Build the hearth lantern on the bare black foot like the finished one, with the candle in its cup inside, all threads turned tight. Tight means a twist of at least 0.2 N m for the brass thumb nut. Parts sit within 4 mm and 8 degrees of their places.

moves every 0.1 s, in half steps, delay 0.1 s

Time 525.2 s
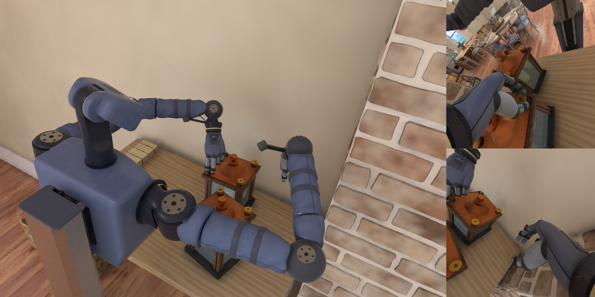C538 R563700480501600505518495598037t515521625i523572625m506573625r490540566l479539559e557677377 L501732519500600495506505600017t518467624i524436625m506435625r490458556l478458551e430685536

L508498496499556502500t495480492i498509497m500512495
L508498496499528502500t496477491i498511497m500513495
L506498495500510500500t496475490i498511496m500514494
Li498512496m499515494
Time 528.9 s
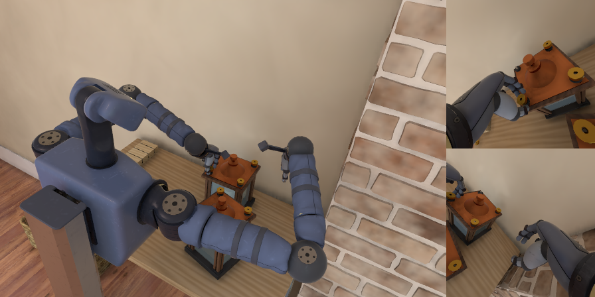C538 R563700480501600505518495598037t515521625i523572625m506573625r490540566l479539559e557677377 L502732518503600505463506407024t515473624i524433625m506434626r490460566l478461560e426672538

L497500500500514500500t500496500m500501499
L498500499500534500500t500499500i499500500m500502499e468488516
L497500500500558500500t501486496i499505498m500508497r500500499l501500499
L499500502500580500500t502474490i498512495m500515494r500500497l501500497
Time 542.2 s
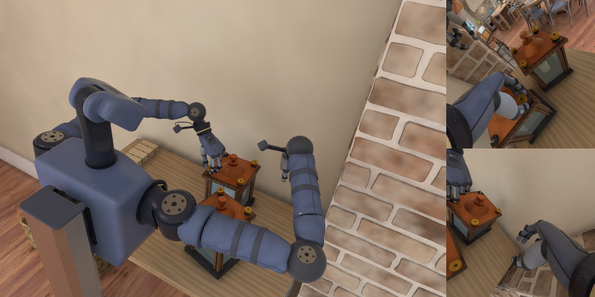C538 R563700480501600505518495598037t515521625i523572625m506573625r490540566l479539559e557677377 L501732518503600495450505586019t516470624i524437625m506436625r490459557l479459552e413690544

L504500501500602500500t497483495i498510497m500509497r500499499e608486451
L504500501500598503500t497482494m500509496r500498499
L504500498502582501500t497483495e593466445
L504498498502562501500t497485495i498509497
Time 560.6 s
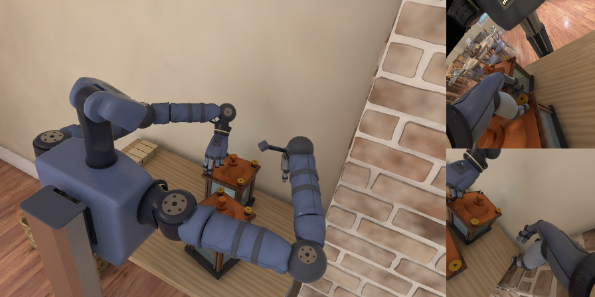C538 R563700480501600505518495598037t515521625i523572625m506573625r490540566l479539559e557677377 L502733518498600495525505597021t516472624i525435626m506436626r490458556l478458552e437685530

L496500502500418500500t500505500i499494500m500493500r500501502l501500501
L494500501500406500500t499505500r500501504l501502503
L496500499500400497500t499503500l500501503e393498550
L496500499500400497500r500501506l501502503
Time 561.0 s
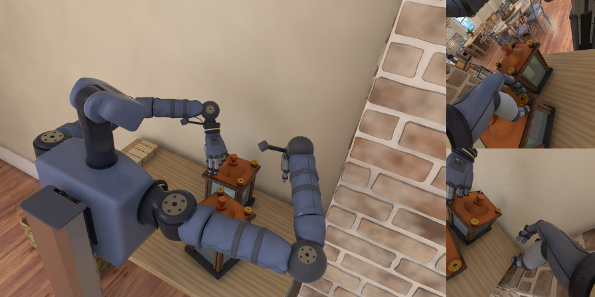C538 R563700480501600505518495598037t515521625i523572625m506573625r490540566l479539559e557677377 L502733518501600496464504593032t516477624i524429626m507429625r490459559l478460554e421685541

L497498498498402499500l501502503e417458528
L498498496498410499500r500501505l501502503e442428514
L500500497498426499500r500500502l500500502
L498500499500438500500r500500502
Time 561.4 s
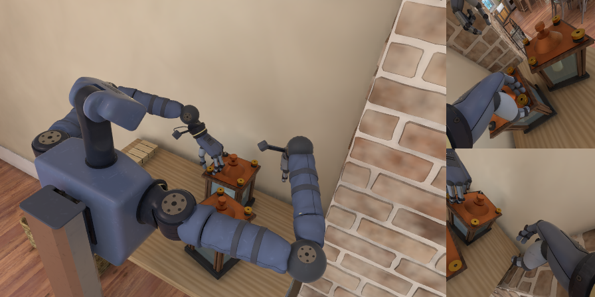C538 R563700480501600505518495598037t515521625i523572625m506573625r490540566l479539559e557677377 L501733518504600498413505548034t515478624i524429626m507429625r490460565l479462558e403676547

L500498500500444500500l500499501
L500500497498446499500l500500501e506448489
L500500497500444500500l500500501e507492498
L500500497500442500500e505534506
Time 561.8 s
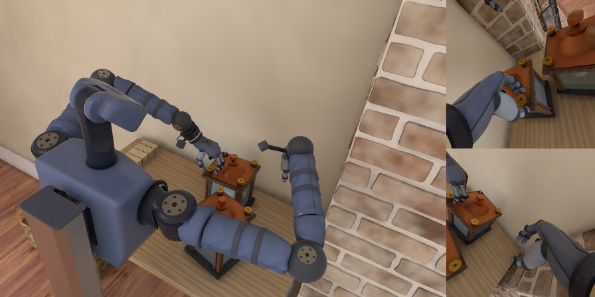C538 R563700480501600505518495598037t515521625i523572625m506573625r490540566l479539559e557678377 L501733518505600499400505508034t515478624i524429626m507429625r490460566l478461559e402662545

L500500500500436500500e512556507
L500500503500420500500
L503500500500406500500
L505498496500400500500
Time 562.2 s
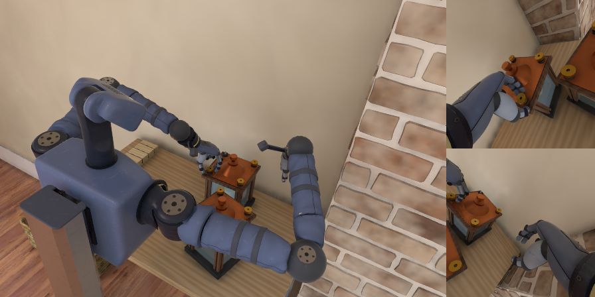C538 R563700480501600505518495598037t515521625i523572625m506573625r490540566l479539559e557677377 L501733518505600502415505448034t515478624i524429626m507429625r490460566l478461559e409671545

L505498496502404501500
L501500498502420501500
L500500500502440501500
L497500500502468501500
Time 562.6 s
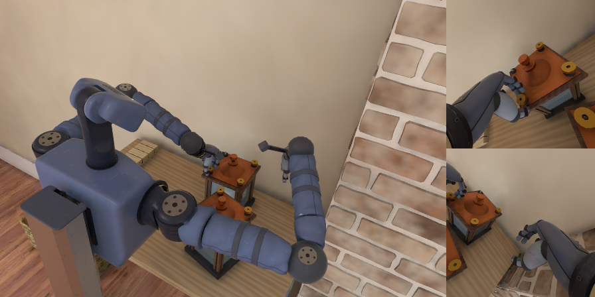C538 R564700479501600505519495598037t515521625i523572625m506573625r490540566l479539559e557677377 L502733518503600505459505409034t515478624i524429626m507429625r490460566l478461559e424673539

hold
hold
L500500500
Lt500495500i500507500m500505500
hold
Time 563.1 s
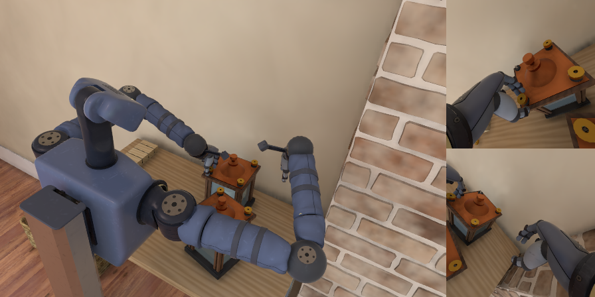C538 R563700480501600505518495598037t515521625i523572625m506573625r490540566l479539559e557677377 L502733518502600505463506407033t515478624i524429626m507429625r490460566l478461559e426673538

L500500500500502500500t500495500i500507500m500506500
Lt500496500i500504500m500505500
L497500500500510500500t500496500m500501500
L498500499500530500500t500495499i499504499m500503499r500500499e476490512
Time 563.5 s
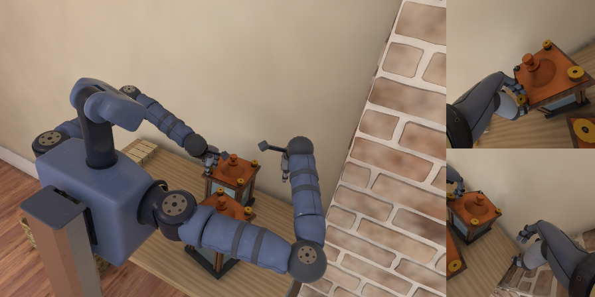C538 R563700480501600505518495598037t515521625i523572625m506573625r490540566l479539559e557677377 L502733518502600505462506408021t515472624i524436626m507434626r490460566l478461559e425673538

L498500499500552500500t501486495i498509496m499508496r500500497l501499498
L496500502497576500500t502480493i498512496m499512495
L496500502497592500500t501482493m499510495r500500497l501499497e415502534
L496498502498600499500t501479492i499512496m500511495r500500497
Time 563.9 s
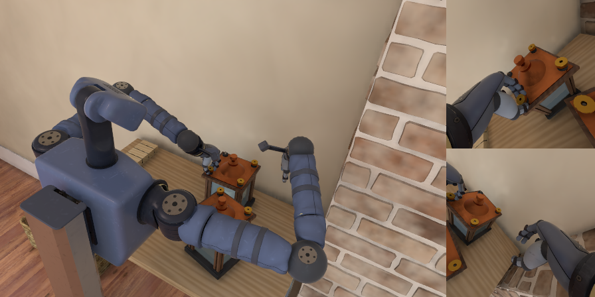C538 R564700479501600505519495598037t515521625i523572625m506573625r490540566l479539559e557677377 L502733518503600504431505428017t516469624i523438625m506436625r490460564l479460558e416672543

L496500502501596498500r500500497l500500498e433484517
L498498503500582497500t500479493m500511496r500500497l500500498
L499498504498570499500t499480493r500500497l500500498
L499498504498566499500t499482493i498510496m500510496l500499498
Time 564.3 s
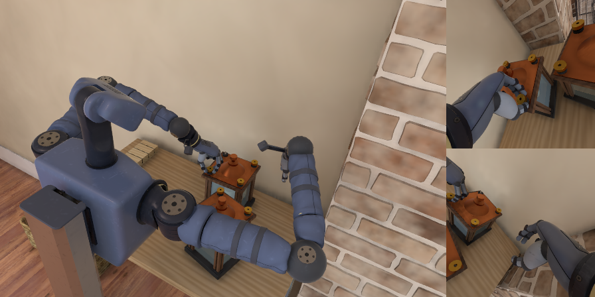C538 R563700480501600505518495598037t515521625i523572625m506573625r490540566l479539559e557677377 L501733518505600500400505494016t517469624i525439625m506436625r490460560l479460555e401670547

L502498504498564499500t499483494i498509497m500509497r500499497l500499498
L502498504498562499500t499484495m500508497l500499498e502558504
L502498504500562500500t499484495i498508498l500499498e510586500
L502498504500572500500r499499499
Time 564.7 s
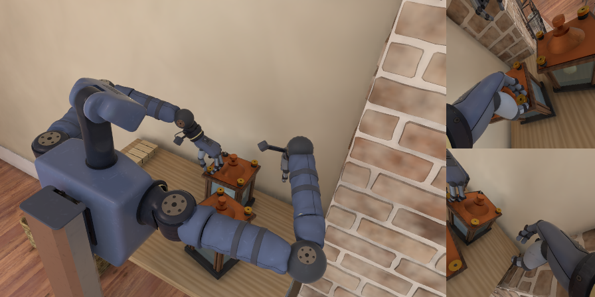C538 R563700479501600505518495598037t515521625i523572625m506573625r490540566l479539559e557678377 L501733518505600498407505535017t516470624i524439625m507436625r490459557l478459552e401676548

L502498504500582500500t499485495m499507497
L505498504498590499500i498507497r499499499
L505498504498596499500t498487496r500498499
L506498502500600500500m500506498
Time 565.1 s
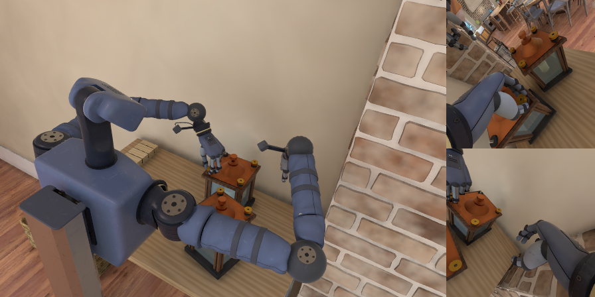C538 R563700480501600505518495598037t515521625i523572625m506573625r490540566l479539559e557677377 L501733518503600496442505582017t517470624i524438625m506436625r490458556l478458551e410689545

L507498500500600500500t498484495i499509497m500508497e610486445
L507498500499590502500t498480493i499511496m500510496e601470441
L506498499499574502500t498479492i498512496e583466445
L507496498500550500500t498478492i498513496m499512495
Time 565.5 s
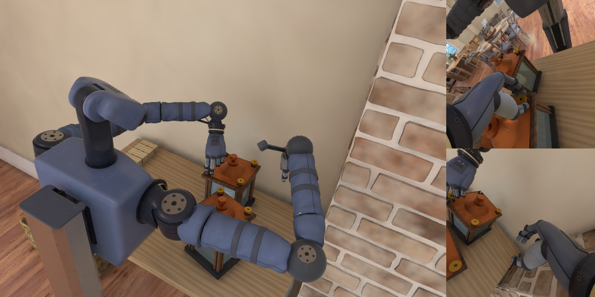C538 R563700480501600505518495598037t515521625i523572625m506573625r490540566l479539559e557677377 L501733519500600494510506599017t517469623i524438625m506436625r490457556l478458551e431687534

Lt498479493
hold
Lt497481493i497512496m500511496
Lt497483495i497510497m500510497
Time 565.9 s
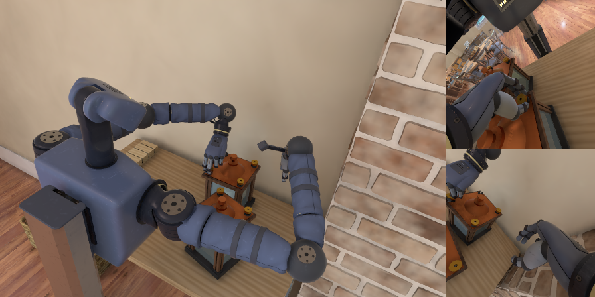C538 R563700480501600505518495598037t515521625i523572625m506573625r490540566l479539559e557677377 L501733519499600494531506595016t517469624i525438625m506436625r490457556l478458551e438685529

Lt496485495m500509497
Lt496487496i498509497m500508497
Lt496488496i499508497m500507497
L505498496t496490497i499508498
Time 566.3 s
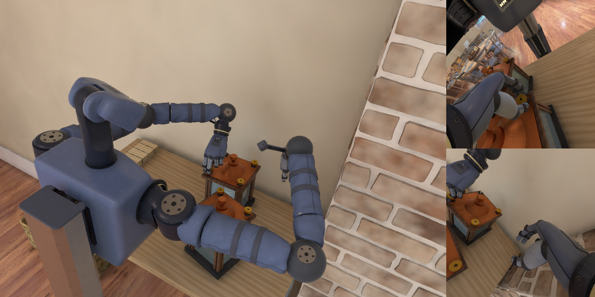C538 R563700480501600505518495598037t515521625i523572625m506573625r490540566l479539559e557677377 L501733519499600495531506595017t516469624i524438625m507435626r490457556l478458551e438685529

Li499507498m500506498
hold
Li498507498
Lt498494498i499504499m499504499
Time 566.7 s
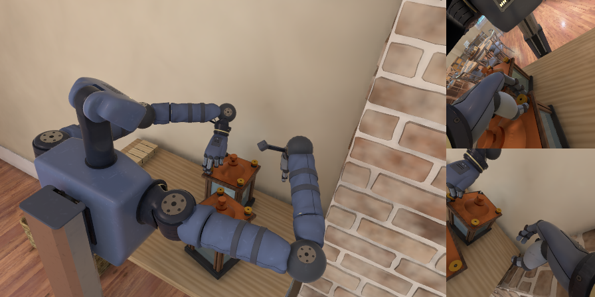C538 R563700480501600505518495598037t515521625i523572625m506573625r490540566l479539559e557677377 L501733519499600495531505595018t516470624i524438626m507435626r490457556l478458551e438685530

Lt500499500i500501500m500501500
L504498498502490501500t500501500i500499500m500499500
L504498498502468501500t500503500i500497500m500498500
L501500498500444500500t499503500i500497500m500496500
L497500500498420499500t499506500i500493500m500494500r500501501l500501501e416508557
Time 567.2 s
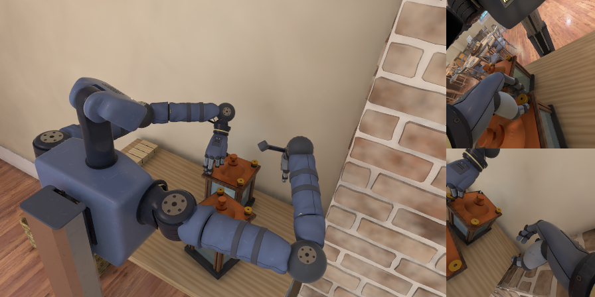C538 R563700479501600505519495598037t515521625i523572625m506573625r490540566l479539559e557677377 L502733518499600496521505598022t517472624i525435626m507434626r490457556l478458551e435685532

L494500501498406499500t499505500i499493499m500496499r500501502
L494498501497400500500t499503500i499496499r500502506l501502505e396496550
L497498498498400499500r500501504l500501503
L498498496500402500500m499500500r500501507l501501506e416460530
